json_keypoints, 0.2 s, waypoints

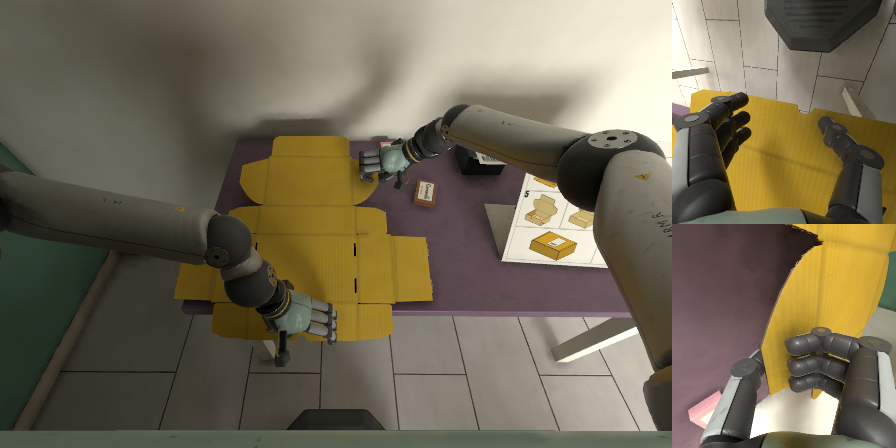R 740 -80 71, 15 67 -73, -13 74 65, 0, tips 0 0 145, 23 11 108, 0 12 108, -23 11 109. L 343 58 17, 0 -30 -95, 1 95 -30, 79, tips 0 49 145, 23 -48 146, 0 -47 146, -23 -48 146. Base. Head 0 52. Camera 131 0 657, 61 0 -79, 0 -100 0
{"right": {"points": [722.2, -160.4, 158.7, 741.7, -87.8, 64.7, 739.1, -72.9, 77.7], "thumb": [0.0, -0.5, 144.6], "index": [23.0, 11.2, 108.2], "middle": [0.0, 11.5, 108.2], "ring": [-23.0, 11.2, 108.7]}, "left": {"points": [342.8, 94.4, 131.7, 343.5, 105.0, 2.3, 342.3, 10.7, 32.5], "thumb": [0.0, 49.3, 144.8], "index": [23.0, -47.9, 146.4], "middle": [0.0, -47.4, 146.4], "ring": [-23.0, -47.6, 146.4]}, "base": [0.0, 0.0, 0.000], "head": [0.000, 0.909]}

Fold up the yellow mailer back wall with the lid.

{"right": {"points": [722.7, -160.5, 158.9, 742.2, -87.9, 64.9, 739.5, -73.0, 78.0], "thumb": [0.0, -0.9, 144.7], "index": [23.0, 11.3, 108.1], "middle": [0.0, 11.4, 108.1], "ring": [-23.0, 11.3, 109.0]}, "left": {"points": [343.8, 96.5, 144.9, 344.4, 106.8, 15.3, 343.1, 11.6, 46.4], "thumb": [0.0, 50.1, 145.0], "index": [23.0, -47.6, 146.4], "middle": [0.0, -47.7, 146.3], "ring": [-23.0, -46.6, 146.4]}, "base": [0.0, -0.2, 0.000]}
